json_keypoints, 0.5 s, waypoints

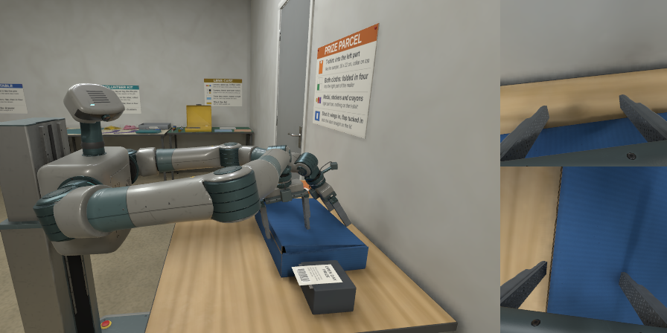R 674 -83 855, 17 1 -99, 98 5 17, 128. L 914 45 839, 58 3 -82, 5 -100 0, 125. Base. Camera 437 -907 1302, 12 96 -26, 99 -12 1
{"right": {"points": [654.2, -84.4, 973.5, 601.3, -87.2, 842.9, 747.0, -79.2, 867.6]}, "left": {"points": [844.9, 41.5, 937.1, 917.8, -27.2, 838.9, 910.1, 117.7, 839.1]}, "base": [0.0, 0.0, 0.000]}

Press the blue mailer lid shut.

{"right": {"points": [652.7, -84.8, 958.5, 599.0, -87.4, 828.2, 744.6, -79.6, 851.8]}, "left": {"points": [845.0, 41.4, 936.9, 917.9, -27.2, 838.7, 910.2, 117.6, 839.0]}}
